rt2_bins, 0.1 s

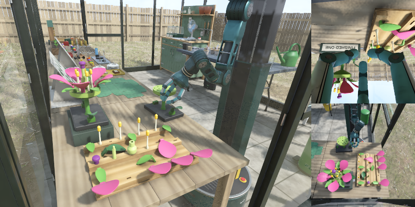R 501 -16 153, 67 -5 -74, 43 84 34, 22, tips 0 -20 152, 17 10 152, -17 10 153. Base. Camera 1030 645 509, -53 -74 -41, -82 56 4

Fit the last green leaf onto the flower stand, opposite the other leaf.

0 128 128 128 128 128 128 215 128 128 128 128 128 128 128 128 128 150 128 128
